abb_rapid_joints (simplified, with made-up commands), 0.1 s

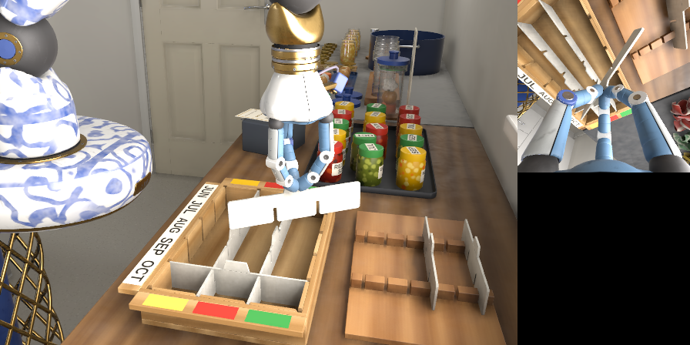R joints -18 30 -35 106 23 49 32, 509 -69 149, 3 1 -100, 50 -86 1, 0, tips 0 -9 146, 5 4 145, -6 4 145. Torso joints 582. Base. Camera 611 -691 427, -22 89 -39, 97 24 0
MoveAbsJ [-17.9,30.2,-34.6,105.5,23.0,49.5,31.9], v10, fine, tool0;
g_MoveTo 0.0;
Set_thumb [0.0,-9.4,146.4];
Set_index [5.2,4.4,145.1];
Set_middle [-5.8,4.5,144.8];
Set_torso [582.1];
Set_base [0.0,0.0,0.0];

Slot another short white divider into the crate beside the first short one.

MoveAbsJ [-20.7,28.3,-39.0,110.2,24.9,48.2,37.2], v200, fine, tool0;
Set_thumb [0.0,3.1,139.6];
Set_index [-7.6,-4.4,135.4];
Set_middle [7.1,-4.4,135.9];
Set_torso [581.0];
Set_base [0.0,-0.1,0.0];
